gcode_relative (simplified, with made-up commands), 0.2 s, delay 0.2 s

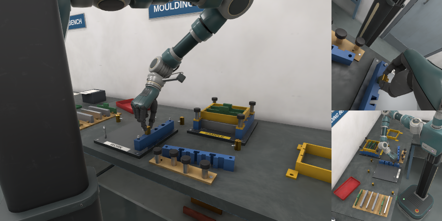R 183 -280 81, -1 4 -100, -48 88 4, 5, tips 16 32 124, 16 59 126, 6 45 62, -10 43 56, -22 42 50. Base. Camera -443 -66 347, 87 -40 -30, -43 -90 -3

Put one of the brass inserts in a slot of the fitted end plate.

G91 G1 X-0.1 Y-0.3 Z-3.8 A0.0 B0.0 C0.0 S0.0
